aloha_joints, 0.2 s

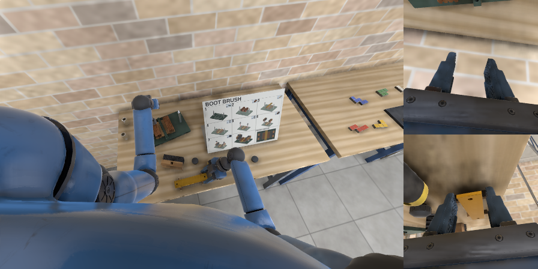R joints -29 1 91 36 -93 -91, 326 70 23, -31 50 -81, -85 -52 0, 46. L joints 25 11 99 0 -70 0, 589 453 148, 58 27 -77, -43 91 0, 46. Torso joints 779. Base. Head 17 59. Camera 95 19 839, 49 15 -86, 29 -96 0
[0.436, 0.199, 1.722, -0.002, -1.224, 0.003, 0.49, -0.505, 0.012, 1.589, 0.629, -1.623, -1.591, 0.49, 0.779, 0.000, 0.000, 0.000, 0.292, 1.036]

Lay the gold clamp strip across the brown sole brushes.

[0.436, 0.199, 1.723, -0.002, -1.225, 0.003, 0.49, -0.505, 0.012, 1.588, 0.629, -1.623, -1.592, 0.07, 0.779, 0.000, 0.000, 0.000, 0.292, 1.036]
